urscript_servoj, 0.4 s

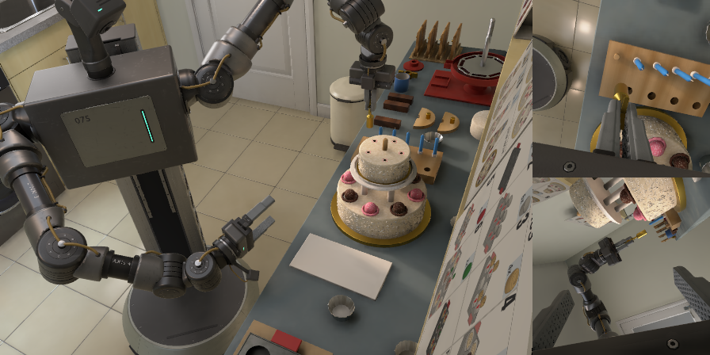R joints 68 -13 -111 65 25 40 -170, 364 320 962, -48 86 18, -36 0 -93, 110. L joints 41 136 -59 113 -69 27 42, 117 676 1026, 0 1 -100, 64 77 1, 5. Torso joints 673. Base. Camera 1135 226 1758, -74 10 -66, 22 97 -10
servoj([1.1936, -0.2337, -1.9320, 1.1418, 0.4434, 0.6963, -2.9651]) # right
rq_move(0) # right
servoj([0.7087, 2.3731, -1.0217, 1.9651, -1.2099, 0.4713, 0.7335]) # left
rq_move(244) # left
set_torso([0.673])
set_base([0.000, 0.000, 0.0000])

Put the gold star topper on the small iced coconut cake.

servoj([1.1951, -0.2325, -1.9317, 1.1441, 0.4432, 0.6953, -2.9645]) # right
servoj([0.4286, 2.3777, -0.6687, 1.8987, -1.2216, 0.6454, 0.8780]) # left
rq_move(255) # left
